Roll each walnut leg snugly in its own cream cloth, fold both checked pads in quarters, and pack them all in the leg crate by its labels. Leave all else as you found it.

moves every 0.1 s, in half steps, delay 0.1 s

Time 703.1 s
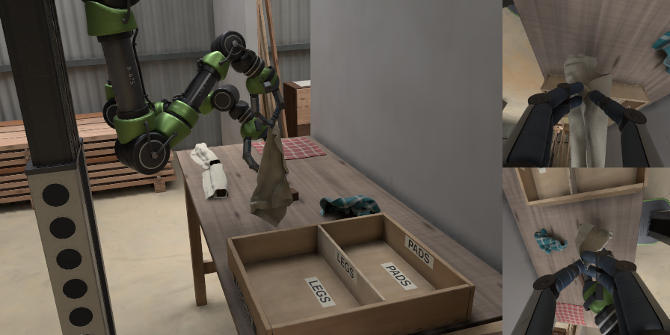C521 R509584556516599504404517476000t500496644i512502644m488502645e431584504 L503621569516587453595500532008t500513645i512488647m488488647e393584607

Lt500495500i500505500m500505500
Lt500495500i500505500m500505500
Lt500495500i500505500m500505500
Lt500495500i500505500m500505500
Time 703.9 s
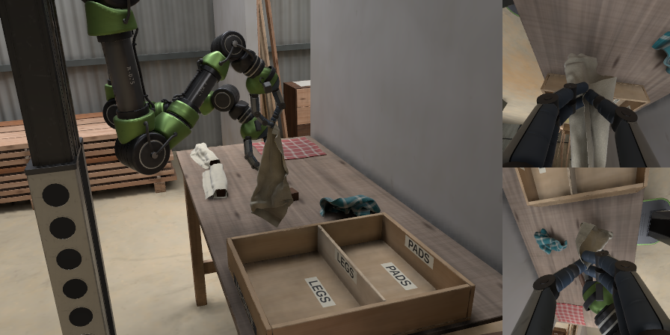C521 R509584556516599504404517476000t500496644i512502644m488502645e431584504 L503621569516587453595500532000t500506646i512495648m488495647e393584607

Lt500489495i500510496m500509496
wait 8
R498500499 L496496505503500499500
R499502497 L495492513506500500500
R498506495 L493484523511498500500
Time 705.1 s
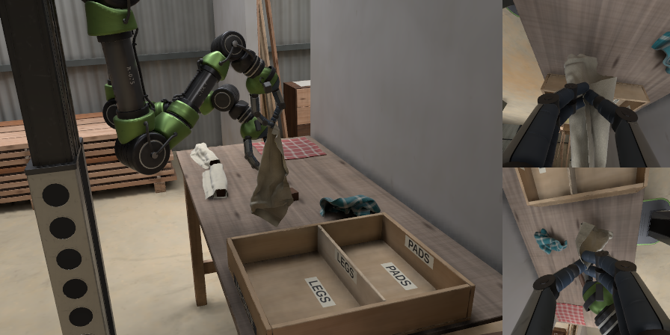C521 R509584556516599504404517476000t500496644i512502644m488502645e431584504 L503621569516587453595500532000t500505646i512496647m488496647e393584607

R498508495 L493478534515498500500
R499510493 L492472540520498499500
R500512494 L491466544522498500500
R500512494 L491462544523496501500
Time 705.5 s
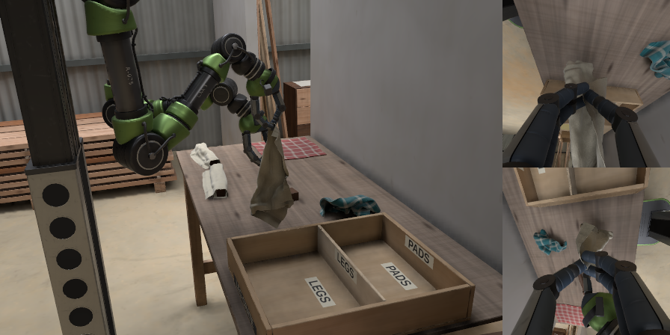C521 R509585555516599504404517476000t500496644i512502644m488502645e430584503 L502617575516591461595497532000t500505646i512496647m488496647e393584607

R499512493 L492458540525496502500
R499512491 L494456536526498500500
R499514491 L495454533526498500500
R499514491 L495452528526498500500
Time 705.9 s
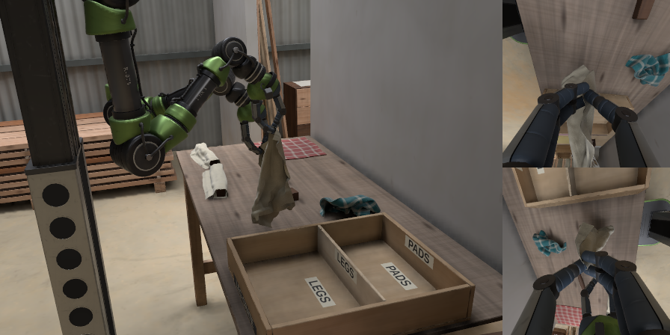C521 R510587554516599504404517476000t500496644i512502644m488502645e429584502 L501610582517595475594492533000t500505646i512496647m488496647e393584607

R499514493 L496448526528500501500
R500514494 L496446524528500501500
R500514494 L497444523528500501500
R499512491 L497444518526500500500
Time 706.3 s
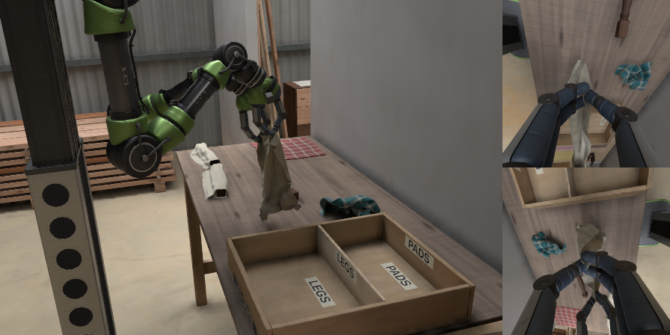C521 R510590553516599504404517476000t500496644i512502644m488502645e427584500 L500602587517598490594487532000t500505646i512496647m488496647e397584607

R499510493 L498448514523500501500
R498508495 L498458510519500501500
R499506497 L498468506513500501500
L497482503509500499500
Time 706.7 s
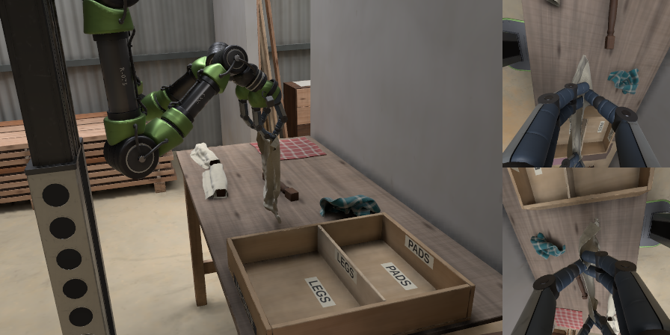C521 R510592552516599504404517476000t500496644i512502644m488502645e426584499 L500594590516599503594484530000t500505646i512496647m488496647e402584605

hold
hold
hold
L498498499
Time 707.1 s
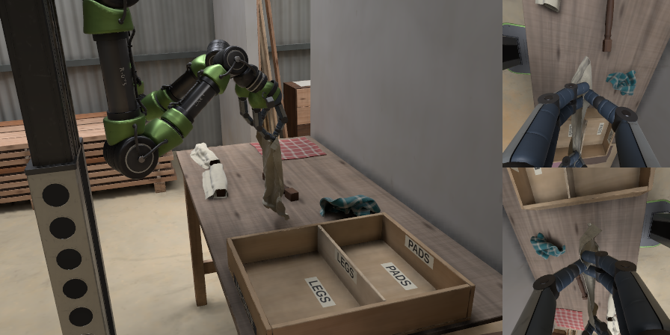C521 R510592552516599504404517476000t500496644i512502644m488502645e426584499 L500592590517598505594482530000t500505646i512496647m488496647e403584605

hold
hold
hold
hold
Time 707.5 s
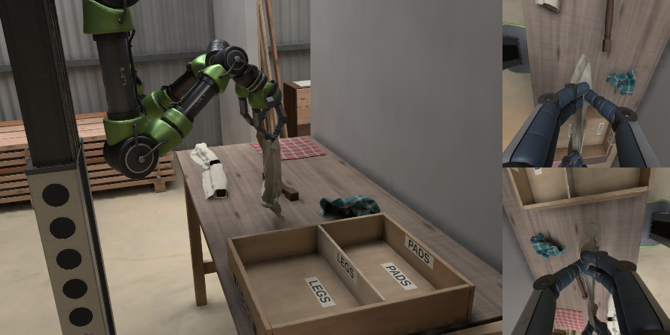C521 R510592552516599504404517476000t500496644i512502644m488502645e426584499 L500592590517598505594482530000t500505646i512496647m488496647e403584605

hold
hold
hold
hold
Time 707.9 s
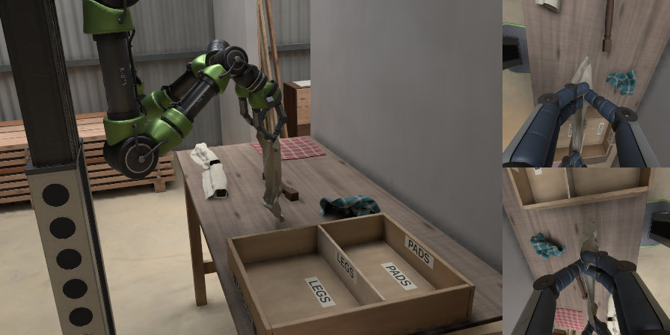C521 R510592552516599504404517476000t500496644i512502644m488502645e426584499 L500592590517598505594482530000t500505646i512496647m488496647e403584605

hold
hold
hold
hold
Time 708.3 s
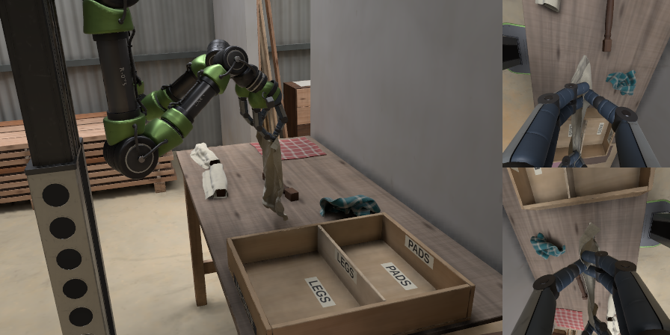C521 R510592552516599504404517476000t500496644i512502644m488502645e426584499 L500592590517598505594482530000t500505646i512496647m488496647e403584605

hold
hold
hold
hold
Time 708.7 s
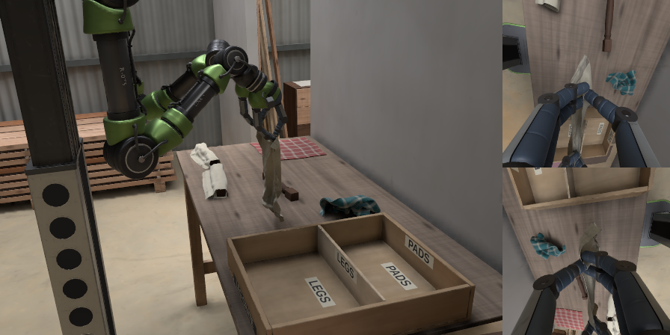C521 R510592552516599504404517476000t500496644i512502644m488502645e426584499 L500592590517598505594482530000t500505646i512496647m488496647e403584605

hold
hold
hold
hold
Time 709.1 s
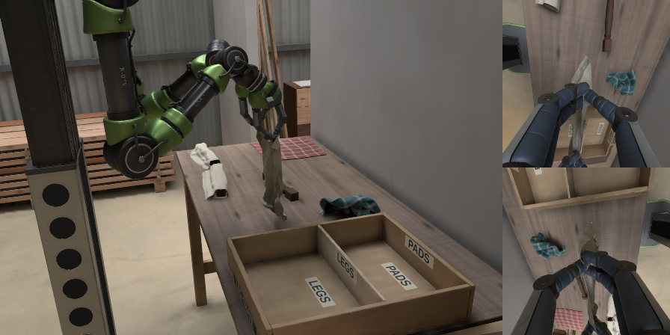C521 R510592552516599504404517476000t500496644i512502644m488502645e426584499 L500592590517598505594482530000t500505646i512496647m488496647e403584605

hold
hold
hold
hold
hold
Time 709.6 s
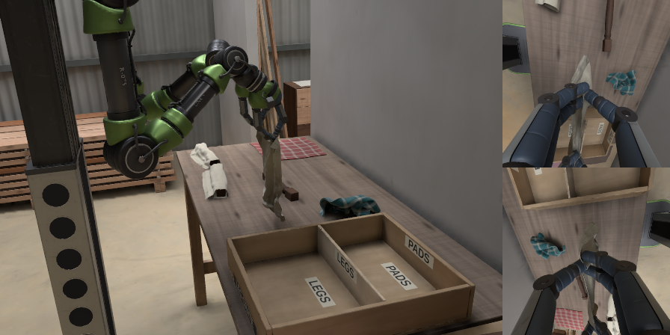C521 R510592552516599504404517476000t500496644i512502644m488502645e426584499 L500592590517598505594482530000t500505646i512496647m488496647e403584605

hold
hold
hold
R501498498 L502498501
R505498498 L506498500
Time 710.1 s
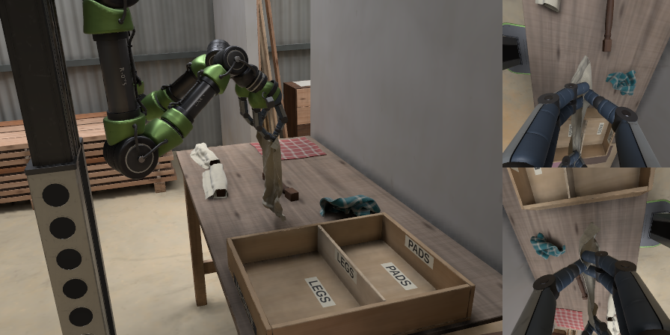C521 R510592552516599504404517476000t500496644i512502644m488502645e426584499 L500592590517598505594482530000t500505646i512496647m488496647e403584605

R513500501 L513500501
R519500501501500498500 L517500500
R523500501 L523500503501500498500
R528500501 L529500503
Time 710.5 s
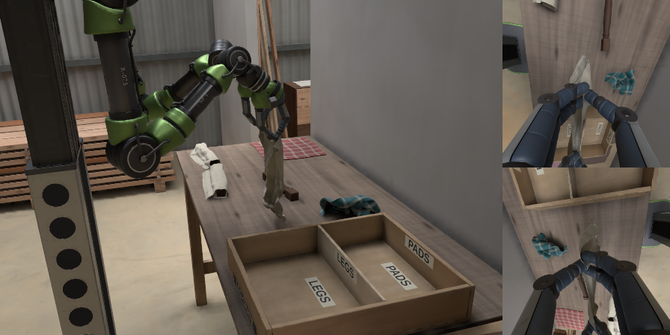C521 R513592552517598505405517476000t500496644i512502644m488502645e427584500 L503592591517598505594482530000t500505646i512496647m488496647e405583604

R534500501500500496500 L533500503502502496500
R539502501 L538502502
R542504502500502496500 L542502504502500496500
R544504503502502496500 L545502505
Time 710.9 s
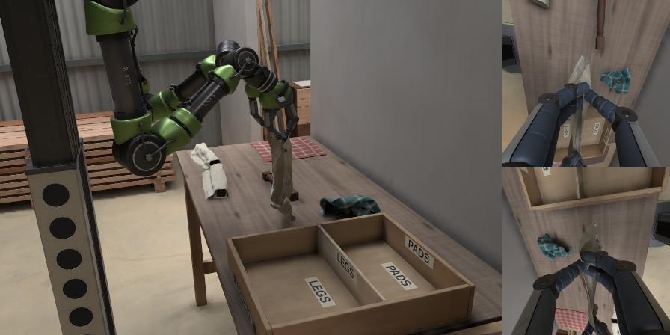C521 R519593552518598505405519476000t500496644i512502644m488502645e430584502 L509593591518598506594481529000t500505646i512496647m488496647e409583603

R545504505502500496500 L545504507500500496500
R545504505502500496500 L545504507500500494500
R546504508500500494500 L544506509
R546508510500500494500 L545508512502500494500
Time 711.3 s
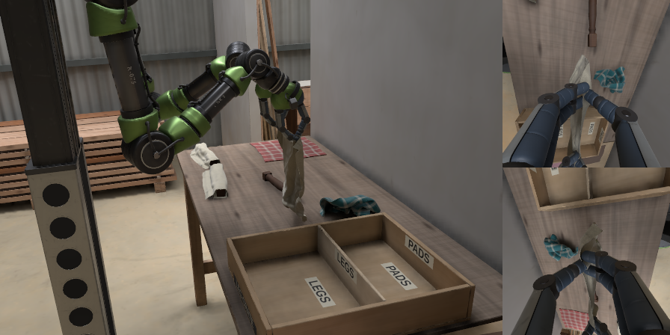C521 R527594553520598505405521476000t500496644i512502644m488502645e434583505 L517594592520598506593479529000t500505646i512496647m488496647e414582602

R545510512500500494500 L546510514502500494500
R543512511502500494500 L544512514502500494500
R539516511502500494500 L540514512500500494500
R535518510502500494500 L534518512500500494500
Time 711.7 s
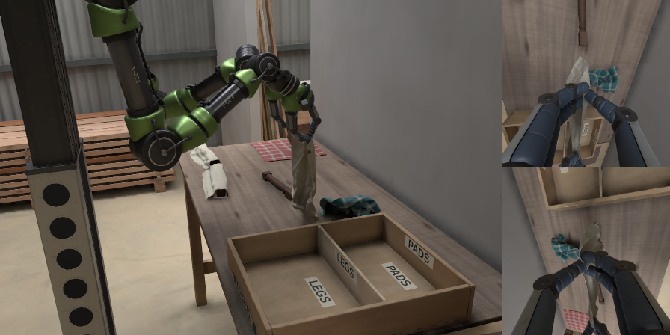C521 R535596555523597506406524476000t500496644i512502644m488502645e438583507 L525596594523597507593476529000t500505646i512496647m488496647e418581602

R529526509500500494500 L529526509502500494500
R523534507501500492500 L523534507502500494500
R516540504501500492500 L516540504503500493500
R508542501503500493500 L507542503
